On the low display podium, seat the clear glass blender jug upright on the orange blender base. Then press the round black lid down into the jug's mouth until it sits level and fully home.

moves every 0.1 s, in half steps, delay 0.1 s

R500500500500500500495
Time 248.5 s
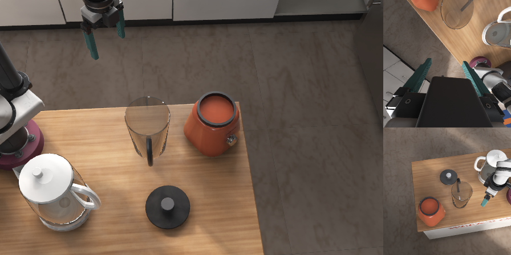C562 R461699411500600500436500423080

R508508497496502498500
R521520491493504492486
R533536486487506487500
R547550481479508483490
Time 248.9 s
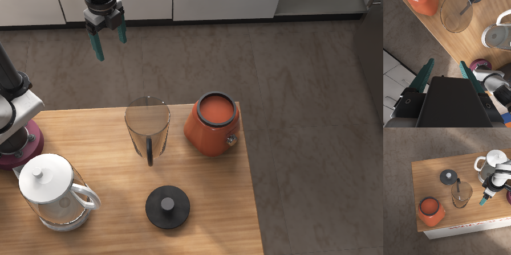C562 R463702409504600496434500425066

R556560477475508478500
R560562476473508476490
R562562476473508476500
R562562474473508476492
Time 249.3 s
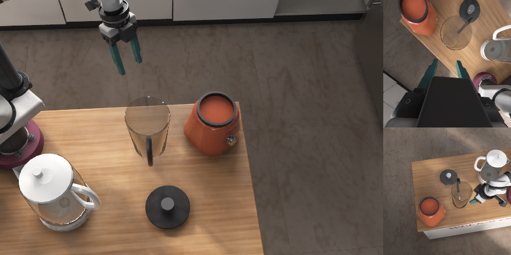C562 R477717404518595475429496430046

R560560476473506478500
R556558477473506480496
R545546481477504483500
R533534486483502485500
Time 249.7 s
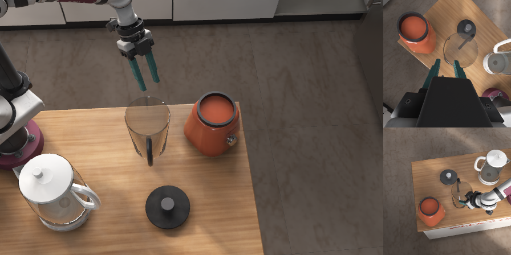C562 R487728399528587459425493434034

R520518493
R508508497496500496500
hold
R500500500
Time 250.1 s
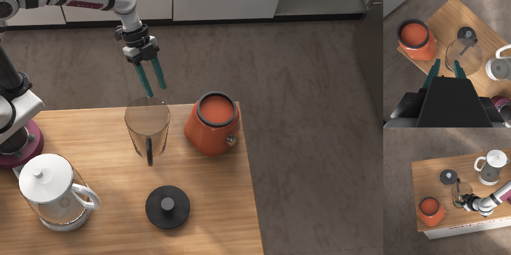C562 R491731398532583454424493435034

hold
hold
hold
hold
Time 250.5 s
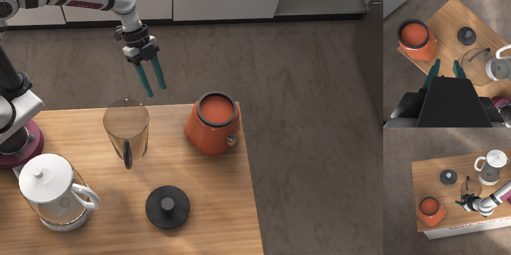C562 R491731398532583454424493435034

hold
R482500497500502500500
R462498492
R445498487500504500500
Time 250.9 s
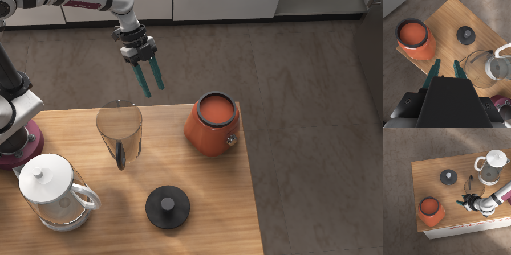C562 R488731398532583454424493436034

R437498486
R445498489500504502500
R460498492500504502500
R478500495
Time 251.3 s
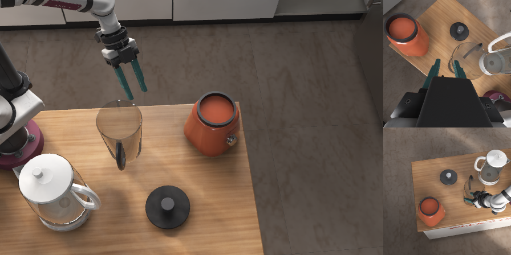C562 R476731395531583453422494437034

hold
hold
hold
R497514492
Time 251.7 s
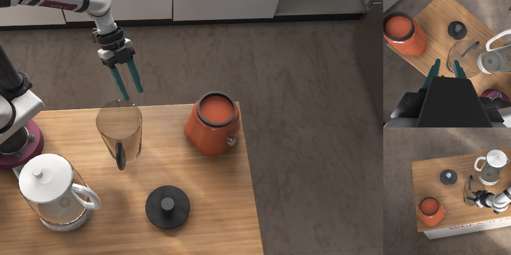C562 R475731394531583453422493438034

R493530482
R502544474
R512550471
R516550471
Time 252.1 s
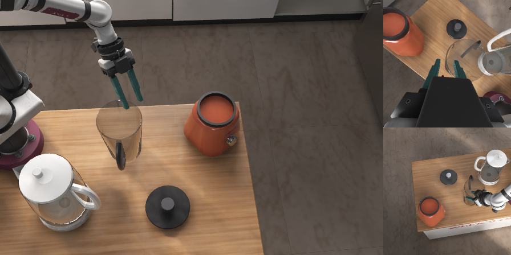C562 R476739389530583453422493438034

R516546473
R513538479
R511526485
R507514490
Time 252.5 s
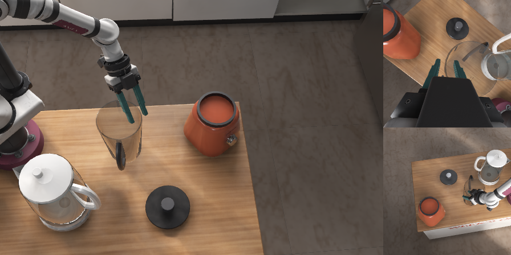C562 R478747385530583453422493438034

hold
hold
R500500502500500500466
hold
hold
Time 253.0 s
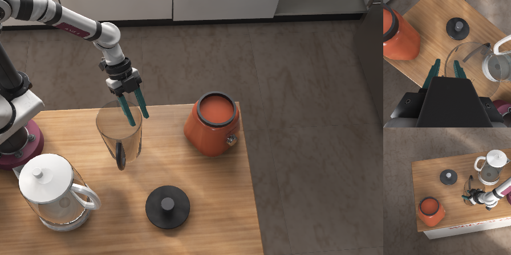C562 R479748384530583453422493438034

hold
hold
hold
hold
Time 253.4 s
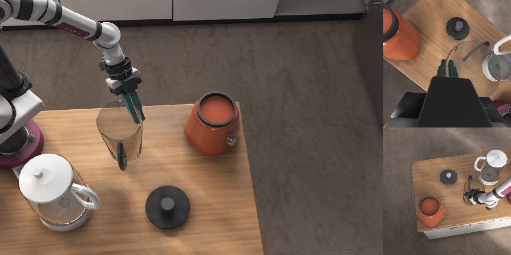C562 R479748384530583453422493438007

hold
R500482500
R502462500
R508440502500496500500
R514426507498490500500
R527410516498482500500
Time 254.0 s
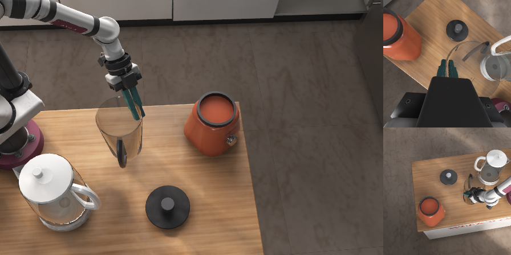C562 R479741385531583454423493437007

R541406523498474500500
R554408527500468498500
R560414530498464498500
R566420532498464498500
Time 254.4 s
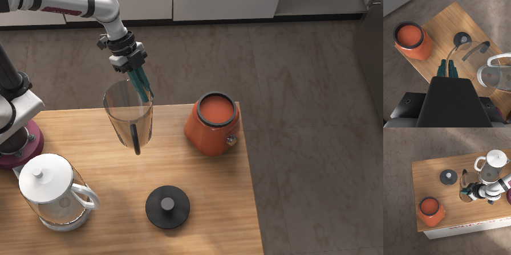C562 R487722389538583460435493424007

R572432533498464498500
R578444533498464498500
R582454535498464498500
R586466535498466498500
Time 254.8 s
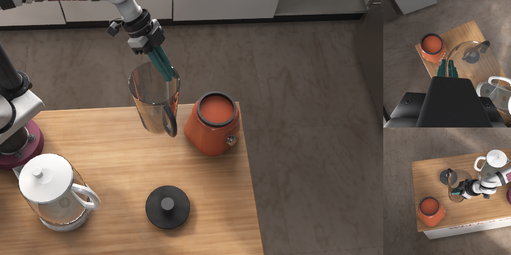C562 R502708396547584472457494410007

R588478536498468498500
R590488536498468498500
R590496536496470498500
R578502531496474498500
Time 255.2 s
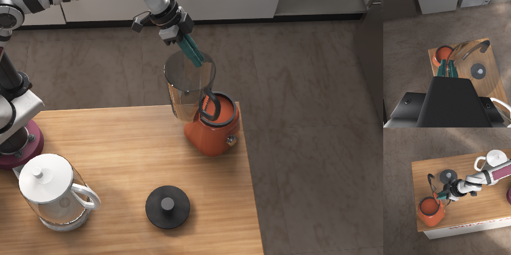C562 R520703404552584485480495402007

R567506524498480496500
R549506517498486496500
R533504512496490498500
R518502507
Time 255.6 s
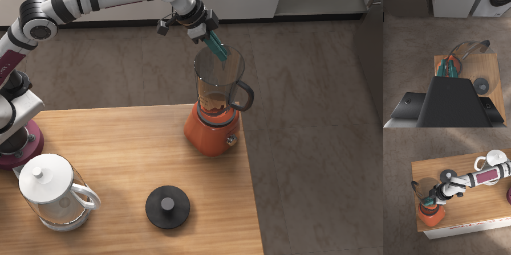C562 R534704410555583493496495400006

hold
hold
hold
R500506500496500504500
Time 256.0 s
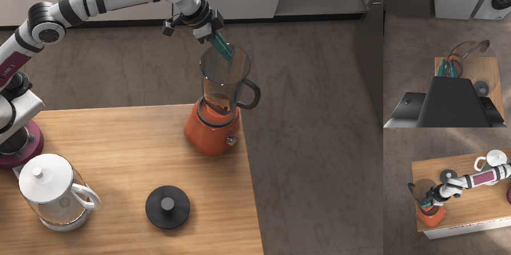C562 R537705411555583494498494400006

R502514500494500508500
R502520500492500507500
R502520500494500504500
R500522500496500502500
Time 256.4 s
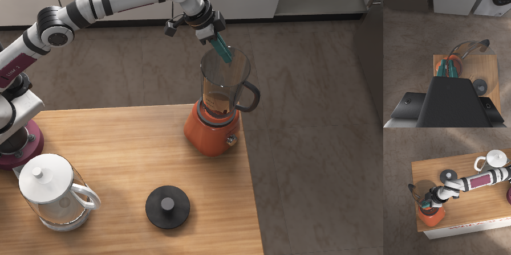C562 R537708411551585491498491400006

R498522500
R498524500
R500530498
R500532496
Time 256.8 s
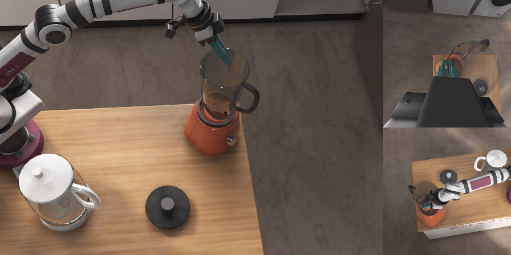C562 R537710411552585490498490401006

hold
hold
R502516496
R502500496
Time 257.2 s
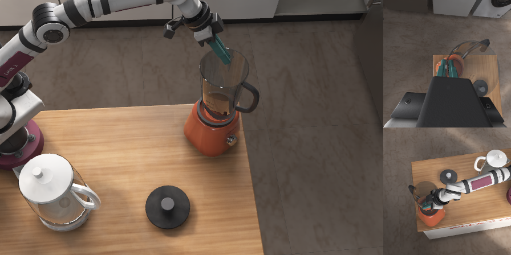C562 R537710411553584490498490401006

R502488496498500506500
R500480498498500506500
R500482500
hold
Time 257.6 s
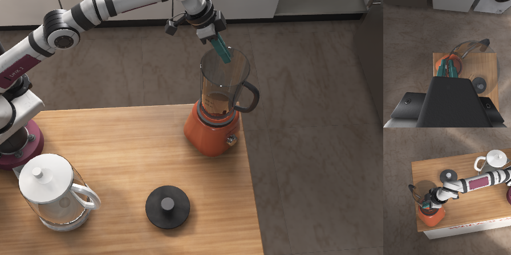C562 R536708411548587490498490401006

hold
hold
R496500500
R496506498496500502500
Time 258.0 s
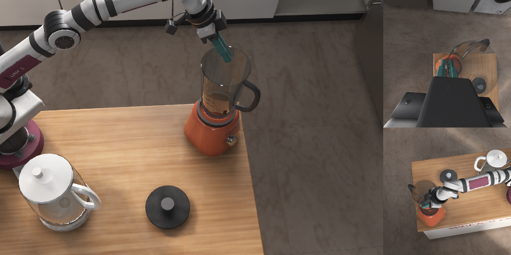C562 R537708411549587490498490401006

R496514498
R498522500
R498524500
R496522500
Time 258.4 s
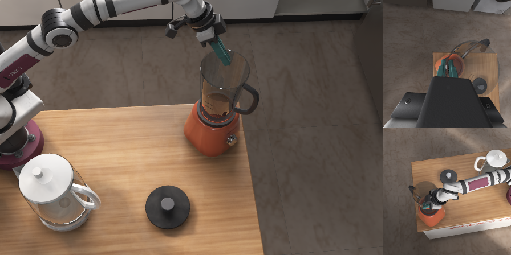C562 R537712411549587490498489401006

R496514500
hold
hold
R498506498502500502528
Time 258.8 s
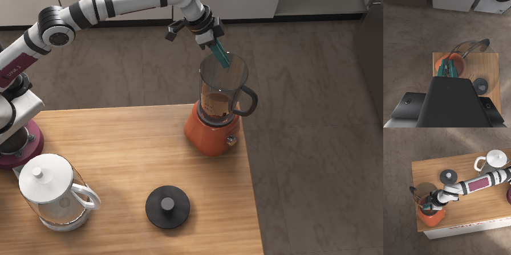C562 R536714411549586490498489401006

hold
hold
hold
hold
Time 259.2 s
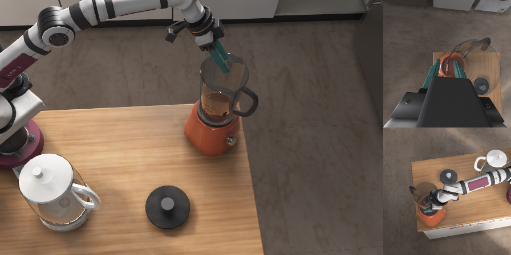C562 R536715411549587490498490401034

hold
R490480501
R478458505
R465436508
R453422507
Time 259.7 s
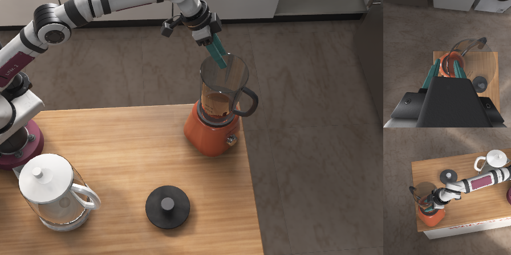C562 R533709412549587490498490401034

R438430494500504500500
R427454479500506498500
R425492457500512498500
R424524439502516496503
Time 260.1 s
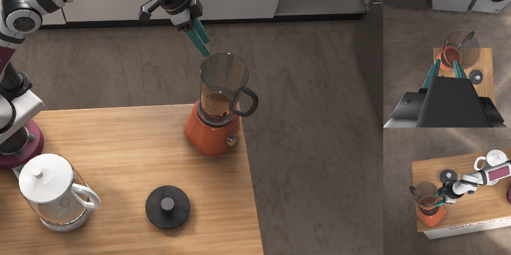C562 R520697409550586489495490401034

R432548430502520496500
R441560424500522496505
R455566423500522496500
R463570422502524496503
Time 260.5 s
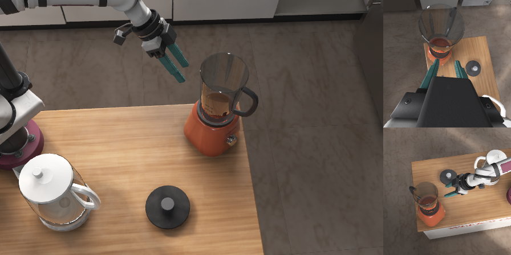C562 R507707394552584483481492402039

R473576422500526496500
R479580423500526496504
R485582423500524496500
R489582423500524496503
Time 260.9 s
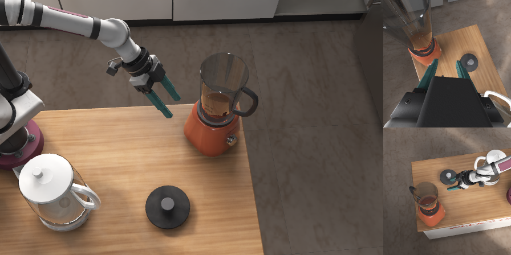C562 R502723378552582475464495407046

R491582423500526496500
R491582423498526494503
R489582425498524494500
R489582425498524494504
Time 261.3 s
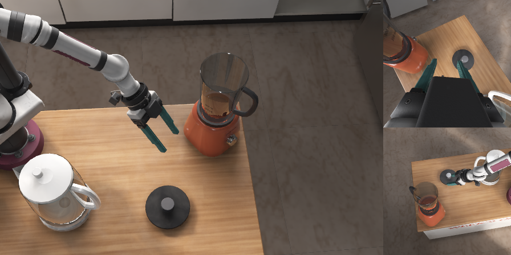C562 R500742360550580466447497416052

R491582425500524494500
R491582425500524494500
R488580429498524496500
R490572435498522496504
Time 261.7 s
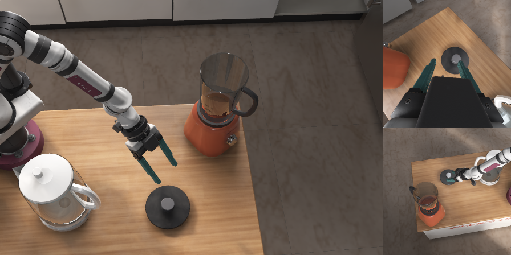C562 R498757346547578459435499424056

R493556449498516496500
R494538466498510496500
R497520482498506498500
hold
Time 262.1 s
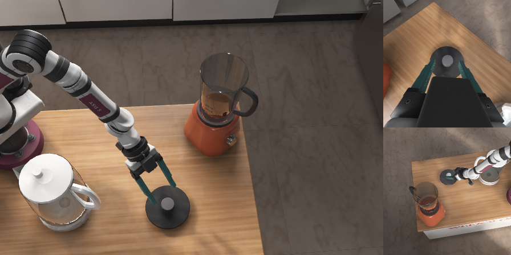C562 R497767337544577453427500431060

R500502500
hold
R500504498
R504518494
R511534489
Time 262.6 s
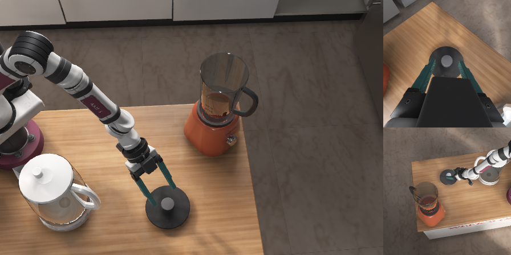C562 R497768337544577453427500432060

R515548483
R515550481
R513544485
R511532489
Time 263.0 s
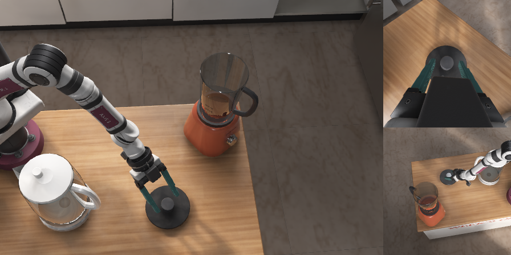C562 R500777333544577453427500432060

R506516492
hold
hold
R500500500500500500460
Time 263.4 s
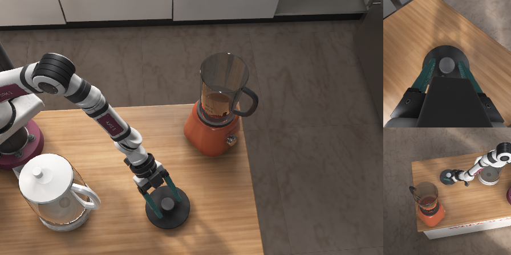C562 R501781332544577453427500432060

R500500500500500500460
R500500500500500500460
R500498500500500500460
R500500500500500500460
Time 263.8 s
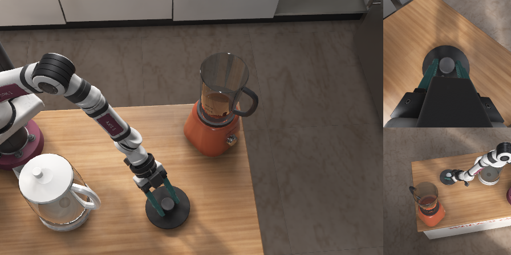C562 R501781332544577453427500432038

R502500500500500500490
R502500500500500500490
R500500500500500500490
hold
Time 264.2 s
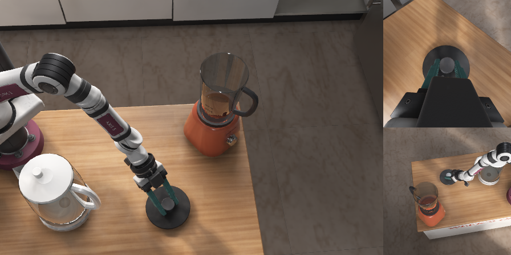C562 R501781332544577453427500432036

hold
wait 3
R500478500
R502452502
R508428506500498500500
